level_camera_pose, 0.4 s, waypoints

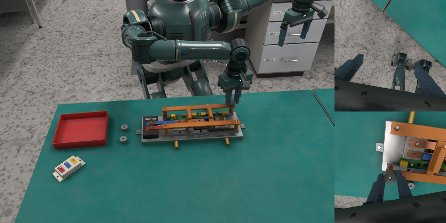R 209 688 812, 1 100 0, -92 1 -38, 25. L 479 583 1060, -1 100 0, -88 -1 -47, 110. Base. Camera 780, -3 67 74, 100 4 0
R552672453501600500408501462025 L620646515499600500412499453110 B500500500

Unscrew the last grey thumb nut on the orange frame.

R552672453500600501479501402019
